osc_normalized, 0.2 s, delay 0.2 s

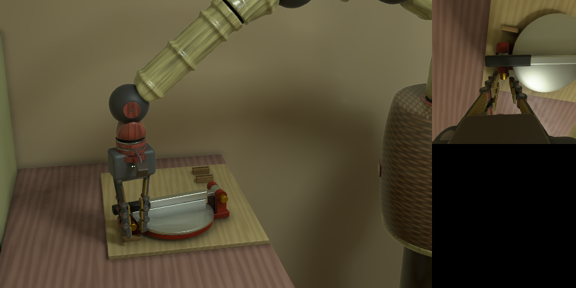R 736 335 58, 1 -1 -100, -81 -58 0, 25. Camera 308 1539 734, 19 -91 -36, -98 -20 0

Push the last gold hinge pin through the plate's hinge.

[-0.111, 0.105, 0.143, 0.000, 0.000, 0.000, 0.24]
